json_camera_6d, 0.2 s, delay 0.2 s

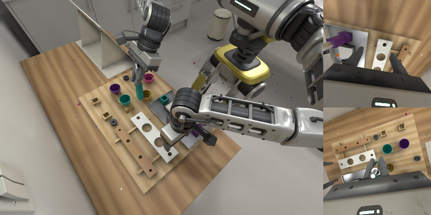R -91 -95 544, -38 71 60, -58 -68 45, 13. L 51 110 519, -2 56 83, -78 51 -36, 76. Base. Camera 1398, 3 -56 -83
{"right": {"position": [-0.091, -0.095, 0.544], "rotation": [-0.725, 0.179, -0.665, -0.577, -0.685, 0.445], "gripper": 0.013}, "left": {"position": [0.051, 0.110, 0.519], "rotation": [0.628, 0.654, -0.422, -0.778, 0.513, -0.362], "gripper": 0.076}, "base": [0.000, 0.000, 0.000]}

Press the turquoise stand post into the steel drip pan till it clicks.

{"right": {"position": [-0.006, -0.106, 0.580], "rotation": [-0.724, 0.194, -0.662, -0.584, -0.682, 0.440], "gripper": 0.000}, "left": {"position": [-0.020, 0.095, 0.579], "rotation": [0.641, 0.647, -0.414, -0.767, 0.520, -0.375], "gripper": 0.076}, "base": [0.000, 0.000, 0.000]}
